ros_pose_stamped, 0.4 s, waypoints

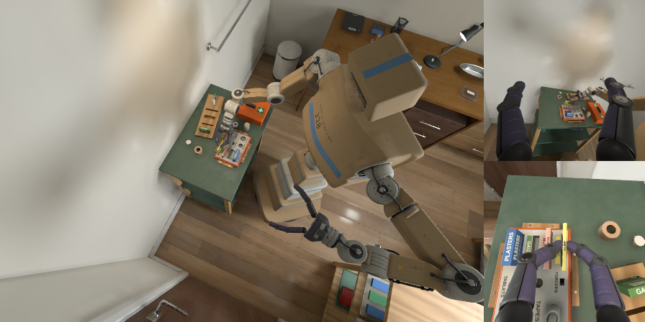R 509 -217 889, 41 51 -75, 79 -62 1, 1, tips 0 -9 146, 0 9 146. L 359 258 1345, 66 -75 -7, -68 -63 37, 126, tips 0 75 146, 0 -74 147. Base. Camera 550 333 2075, -11 -34 -94, -97 22 4
right_pose: {position: {x: 0.5089, y: -0.2167, z: 0.8895}, orientation: {x: -0.841, y: -0.412, z: -0.319, w: 0.148}}
right_gripper: {position: 0.0010}
right_thumb: {thumb_x: 0.0000, thumb_y: -0.0087, thumb_z: 0.1458}
right_index: {index_x: 0.0000, index_y: 0.0088, index_z: 0.1463}
left_pose: {position: {x: 0.3588, y: 0.2579, z: 1.3447}, orientation: {x: 0.711, y: -0.173, z: 0.557, w: 0.394}}
left_gripper: {position: 0.1261}
left_thumb: {thumb_x: 0.0000, thumb_y: 0.0746, thumb_z: 0.1460}
left_index: {index_x: 0.0000, index_y: -0.0741, index_z: 0.1465}
base: {forward: 0.0000, left: 0.0000, turn_left: 0.000}

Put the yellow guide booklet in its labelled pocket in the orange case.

right_pose: {position: {x: 0.5089, y: -0.2166, z: 0.8887}, orientation: {x: -0.838, y: -0.416, z: -0.318, w: 0.151}}
right_gripper: {position: 0.0000}
right_thumb: {thumb_x: 0.0000, thumb_y: -0.0003, thumb_z: 0.1419}
right_index: {index_x: 0.0000, index_y: -0.0039, index_z: 0.1405}
left_pose: {position: {x: 0.3581, y: 0.2575, z: 1.3449}, orientation: {x: 0.710, y: -0.173, z: 0.557, w: 0.394}}
base: {forward: 0.0003, left: -0.0004, turn_left: 0.001}
